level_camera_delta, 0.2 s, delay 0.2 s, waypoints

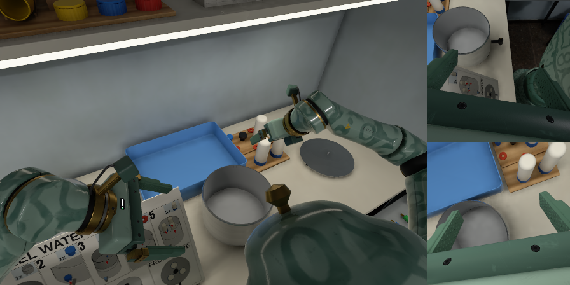R 186 485 538, -20 82 53, 93 0 36, 110. L -65 412 232, 70 65 29, 28 12 -95, 110. Base. Camera 784, 2 69 72, 100 -3 0

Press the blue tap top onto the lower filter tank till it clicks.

R501500501500500500500 L500500501500500500500 B517452552
